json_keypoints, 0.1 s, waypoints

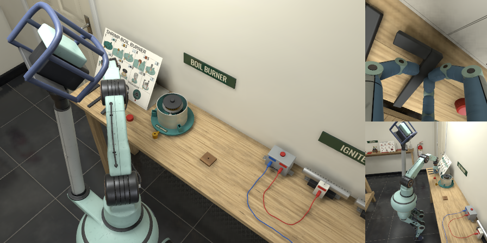R 392 516 19, 1 2 -100, 9 -100 -2, 12, tips 0 -20 132, 6 9 129, -6 9 129. Base. Camera -353 -553 1330, 50 41 -76, 63 -77 0
{"arm": {"points": [391.1, 513.4, 139.1, 390.6, 532.2, 19.6, 393.4, 500.6, 18.8], "thumb": [0.0, -19.6, 131.8], "index": [5.9, 9.2, 129.0], "middle": [-6.2, 9.1, 129.4]}, "base": [0.0, 0.0, 0.000]}

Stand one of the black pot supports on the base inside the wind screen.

{"arm": {"points": [388.5, 500.2, 191.3, 391.0, 524.7, 73.5, 393.0, 504.9, 71.1], "thumb": [0.0, 3.8, 112.9], "index": [-13.1, -8.0, 104.3], "middle": [14.3, -8.0, 103.8]}, "base": [0.1, -0.2, 0.000]}
